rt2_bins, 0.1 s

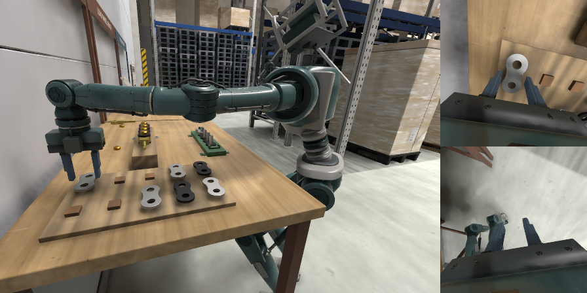R 298 -450 166, 1 0 -100, -20 -98 0, 38. L 465 653 47, 1 -1 -100, -68 -73 0, 48. Base. Camera -65 911 307, 43 -84 -33, -88 -46 4

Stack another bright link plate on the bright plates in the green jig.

0 128 128 128 128 128 128 167 128 128 125 128 128 128 143 128 128 128
